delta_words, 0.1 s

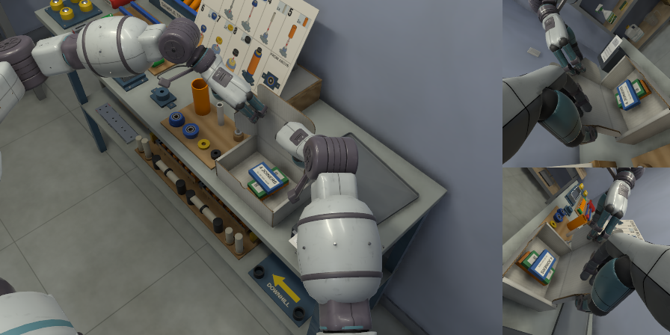R 119 849 692, 27 89 36, -59 -14 79, 31, tips 21 26 154, 30 77 155, 6 76 154. L -10 849 836, 39 89 22, -72 15 68, 31, tips 21 -27 154, 30 -79 154, 6 -78 155. Base. Camera 1895, 0 79 61, 100 0 0

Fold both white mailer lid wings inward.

R left 4 up 1 tipaway 1 tipleft 1 close 17t501503500i500495500m500495500 L right 1 up 1 near 3 tipnear 1 tipright 1 close 18t501496499i500505500m500505500 B500500500
